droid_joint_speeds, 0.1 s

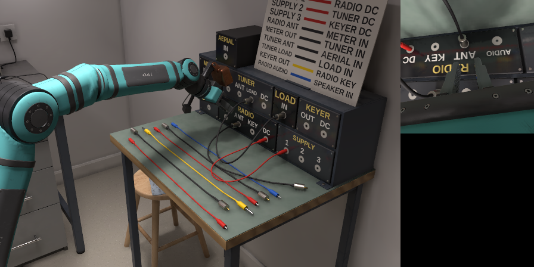R joints -8 22 79 -31 38 32, 1028 68 106, 70 -22 -68, 17 98 -14, 27. Camera 15 -841 688, 62 64 -45, 72 -70 -1

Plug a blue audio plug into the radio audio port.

[0.06, -0.09, 0.06, 0.86, -0.20, -1.11, 0.76]
